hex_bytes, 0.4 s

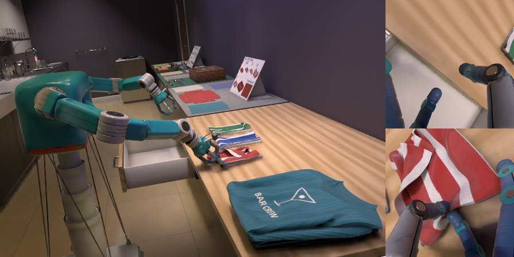R 41 534 1324, 62 73 28, -67 68 -29, 0, tips 0 -8 122, 76 0 122, 0 5 118, -75 0 122. L -171 449 1897, 53 85 8, 83 -53 15, 36, tips 0 25 123, 96 0 109, 0 -24 123, -95 0 110. Base. Camera 1357, -3 29 96, 99 11 0

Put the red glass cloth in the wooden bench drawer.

8007087177728077FCFFF800800800800800800800800800800800800800800800800800800B7C800800800800800800800800800800800800800800800
